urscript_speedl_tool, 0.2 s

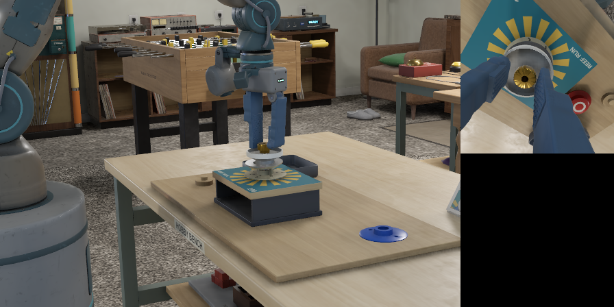R 44 312 1477, -1 100 0, -72 0 69, 35. Camera 460, -1 22 98, 100 4 0

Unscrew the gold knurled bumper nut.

speedl(in_tool([-0.036, -0.005, 0.001, 0.02, -0.02, 2.21]), a=5)
rq_move(157)
